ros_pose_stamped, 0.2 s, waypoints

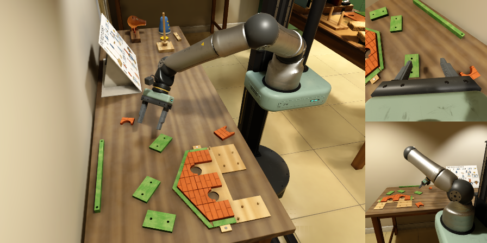R 171 -605 71, 51 -43 -74, -64 -76 0, 74. Base. Camera 926 -638 690, -76 16 -63, 21 98 0
pose: {position: {x: 0.1706, y: -0.6046, z: 0.0710}, orientation: {x: 0.877, y: -0.320, z: 0.336, w: 0.124}}
gripper: {position: 0.0741}
base: {forward: 0.0000, left: 0.0000, turn_left: 0.000}

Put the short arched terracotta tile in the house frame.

pose: {position: {x: 0.1229, y: -0.6386, z: 0.0710}, orientation: {x: 0.902, y: -0.246, z: 0.341, w: 0.096}}
